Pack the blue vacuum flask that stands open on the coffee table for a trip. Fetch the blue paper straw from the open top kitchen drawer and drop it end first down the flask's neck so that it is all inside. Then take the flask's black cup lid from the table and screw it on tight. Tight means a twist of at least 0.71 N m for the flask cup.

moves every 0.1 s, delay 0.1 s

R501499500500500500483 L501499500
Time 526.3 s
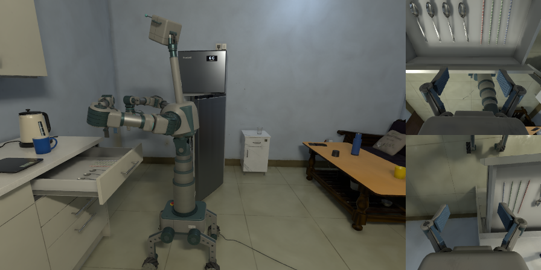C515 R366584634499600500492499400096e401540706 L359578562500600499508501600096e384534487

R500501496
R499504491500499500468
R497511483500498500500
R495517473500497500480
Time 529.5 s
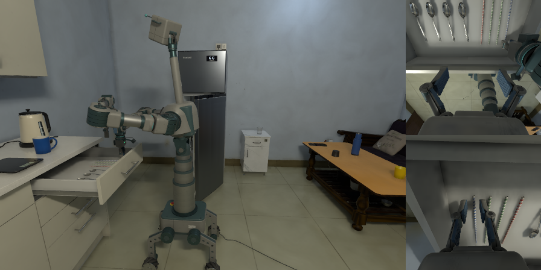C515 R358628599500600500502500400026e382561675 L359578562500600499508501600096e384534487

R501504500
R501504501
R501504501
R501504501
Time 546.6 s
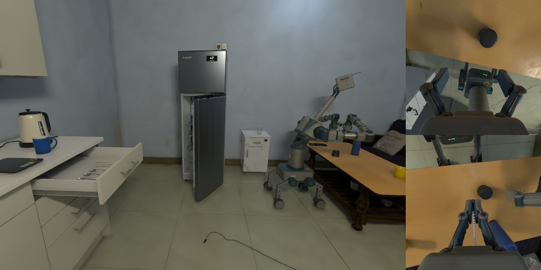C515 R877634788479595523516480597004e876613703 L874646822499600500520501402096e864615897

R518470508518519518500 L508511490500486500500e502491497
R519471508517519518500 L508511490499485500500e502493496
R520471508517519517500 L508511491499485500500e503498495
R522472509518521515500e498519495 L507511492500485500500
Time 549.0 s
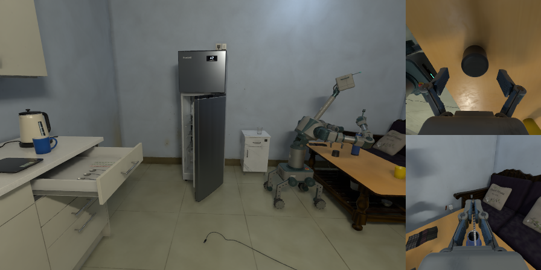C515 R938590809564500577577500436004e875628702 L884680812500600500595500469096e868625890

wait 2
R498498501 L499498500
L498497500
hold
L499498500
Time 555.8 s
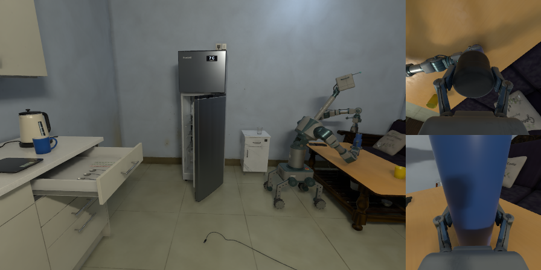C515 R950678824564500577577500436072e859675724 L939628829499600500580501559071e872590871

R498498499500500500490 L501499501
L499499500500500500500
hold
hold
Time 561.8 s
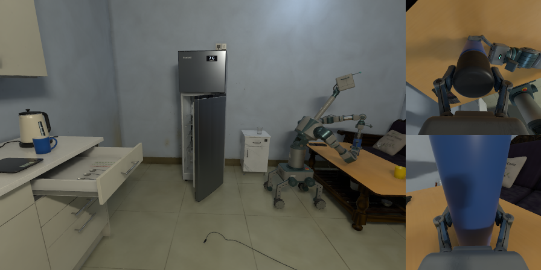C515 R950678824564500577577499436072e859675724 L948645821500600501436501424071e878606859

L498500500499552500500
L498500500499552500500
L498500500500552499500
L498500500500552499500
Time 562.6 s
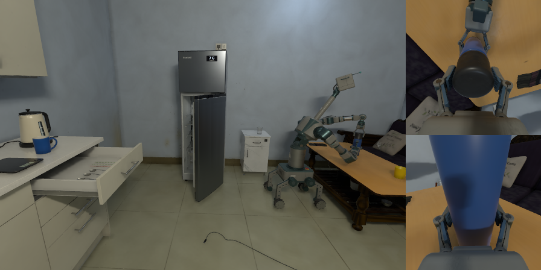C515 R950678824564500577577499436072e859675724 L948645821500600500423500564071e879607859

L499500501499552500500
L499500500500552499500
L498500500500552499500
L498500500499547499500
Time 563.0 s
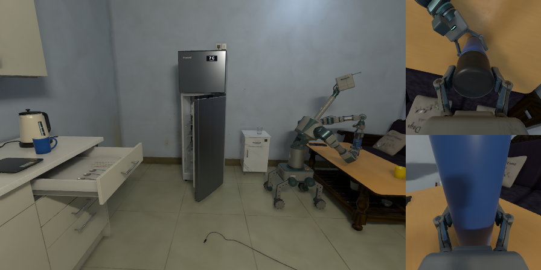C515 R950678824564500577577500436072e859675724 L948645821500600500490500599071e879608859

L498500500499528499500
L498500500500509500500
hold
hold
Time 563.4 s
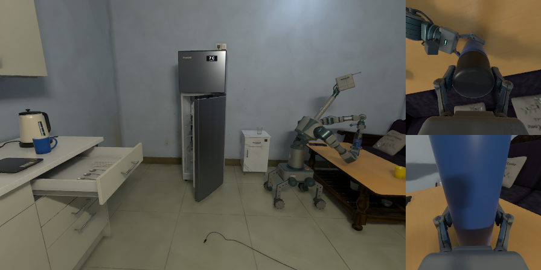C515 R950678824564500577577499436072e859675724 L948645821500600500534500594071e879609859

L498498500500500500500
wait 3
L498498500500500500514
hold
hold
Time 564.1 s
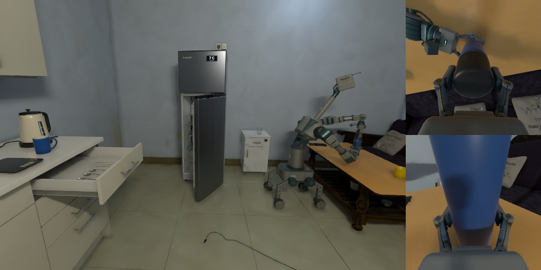C515 R950678824564500577577499436072e859675724 L948645821500600500534500594072e879608859

hold
L498499499500498500500
L498499500500482500500
L498500500500464500500
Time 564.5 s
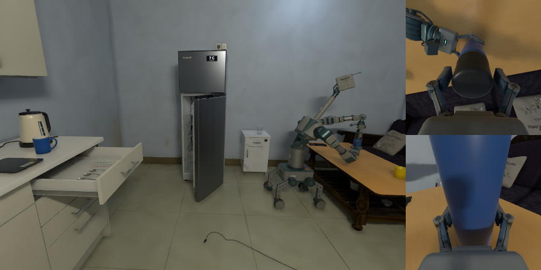C515 R951678824564500577577500436072e860675724 L948645821500600500533500594085e879608859

L498500500500456500500
L498499500500456500500
L498498500500472500500
L498498500500490500500
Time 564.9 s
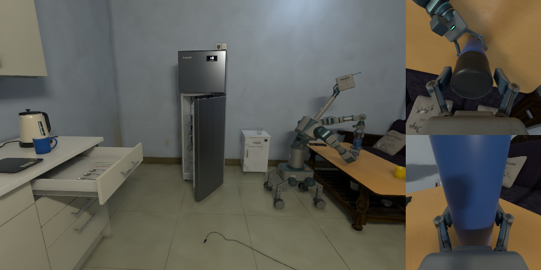C515 R951678824564500577577500436072e859675724 L948646821500600500474500597085e879610859

hold
L498498499500500500460
L498498499500500500460
L497498500500500500460
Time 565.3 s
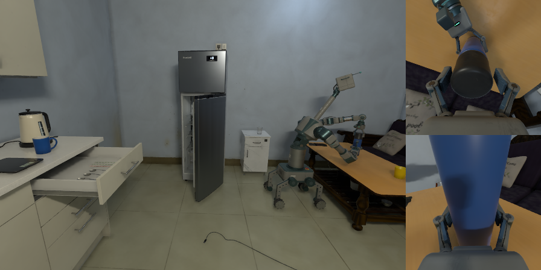C515 R950678824564500577577500436072e859675724 L948646821500600500465500594085e879610859

L497499500500500500460
L498499501500500500490
L498499500501500500490
L498499500501502500490
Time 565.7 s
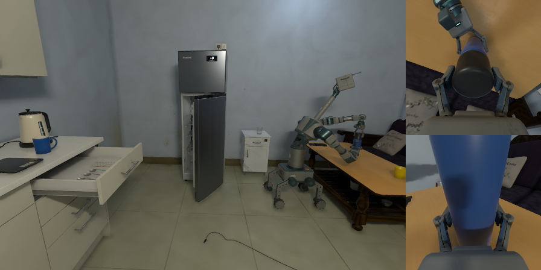C515 R950678824564500577577499436072e860675724 L948645821500600499465501594073e879610860

L498499500500514500500
L498499501500527500500e500498495
L498499500501528499500
L497499500501522500500
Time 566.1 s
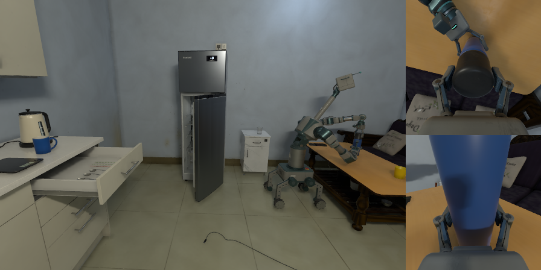C515 R951678824564500577577499436072e859675725 L948645821500600499484501599073e879609859

L497499501501517500500
L497499501501515500500
L497499501501510500500
hold
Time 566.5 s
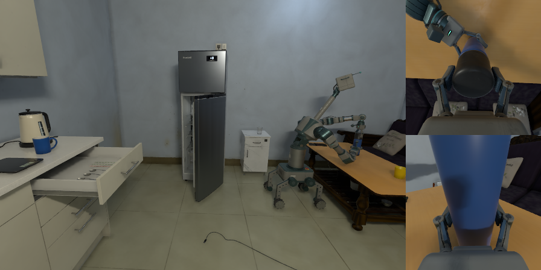C515 R951678824566499575575498434072e857678726 L948645821501600499507501600073e879609860

hold
R499498499500500500500 L498499500500500500500
hold
hold
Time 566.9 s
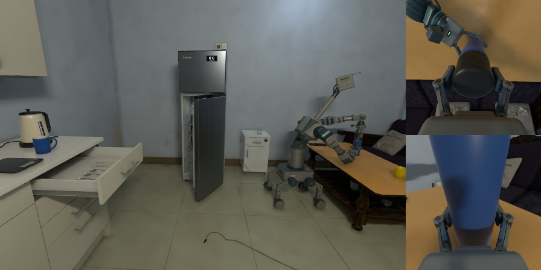C515 R951678824567499574574498433072e856678727 L948645821501600499508501600073e879609860

hold
hold
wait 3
R499498499500500500524 L498498500500500500523
hold
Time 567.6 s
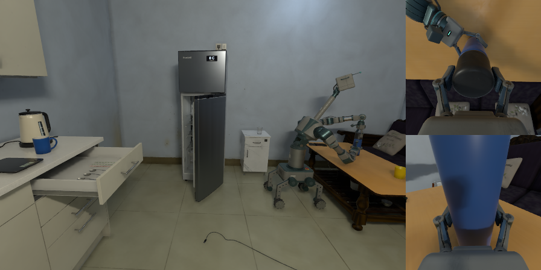C515 R951678824567499575575498433072e857678727 L948645821501600499508501600073e879609860

hold
hold
hold
hold
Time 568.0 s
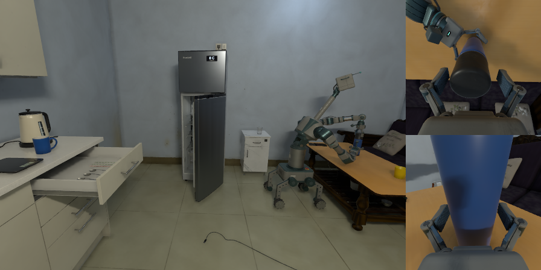C515 R951678823567499575575498433096e857678726 L948645821501600499508501600096e879609860

R497497500
R494493499499497503500 L498494500501502500500
R491487497498496505500 L497488500502504500500
R488477490495498506500 L497478500501503500500
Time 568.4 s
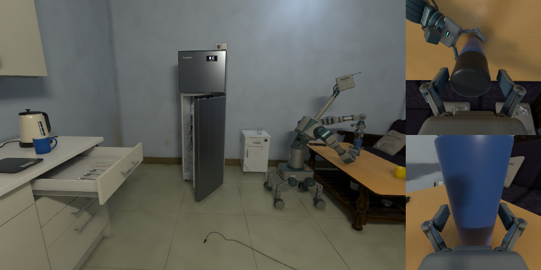C515 R950677823565502576576500435096e858677725 L948644821500600499510500599096e879609859

R484470485492499508500 L497470500
R483465481490500509500 L495466499500501500500
R483463480490500509500e510484480 L492466499
R483464480491500508500 L488469500
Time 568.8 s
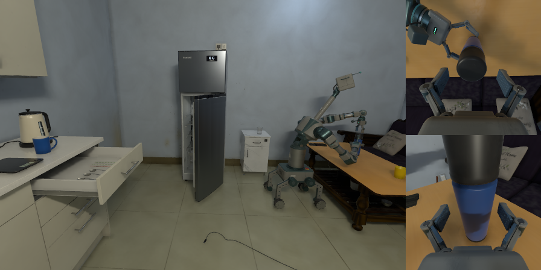C515 R944665816563518575577501436096e857677718 L947632821500600500513500599096e878603856

R485467482491499508500 L485472500e496485502
R488474487493499507500 L487478500e496487501
R492482491495500504500 L490485501e498491499
R496491496497500502500 L494493500
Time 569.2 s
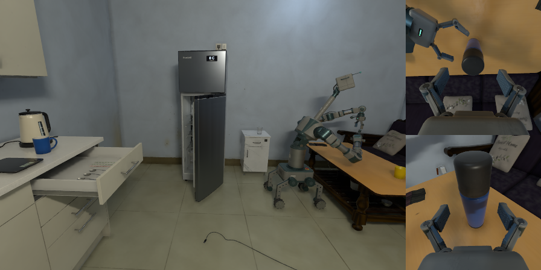C515 R938653809560533573577502436096e862668711 L943621821501600500513500599096e877596858

L497498500
hold
hold
hold
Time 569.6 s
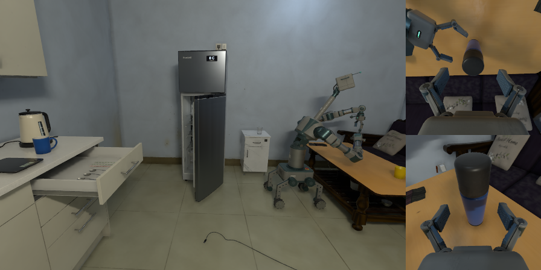C515 R938652809560535572577501436096e863666710 L942621821500600500513500599096e876595859

R499498500
R500498499
L499499500
hold
hold
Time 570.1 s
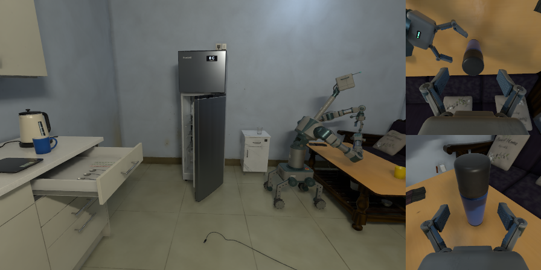C515 R938651809560535572577501436096e863666710 L942621821500600500513500599096e876595859

hold
hold
hold
hold
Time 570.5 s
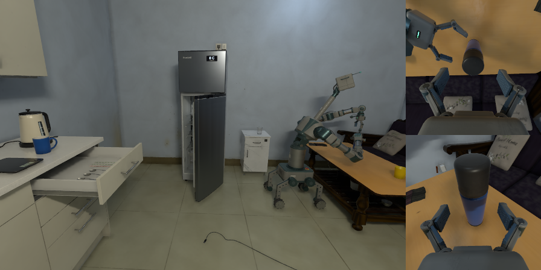C515 R938651809560535572577501436096e863666710 L942621821500600500513500599096e876595859

hold
hold
hold
hold
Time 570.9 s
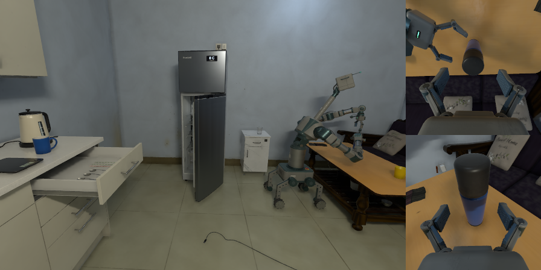C515 R938652809560535572577501436096e863666710 L942621821500600500513500599096e876595859

done
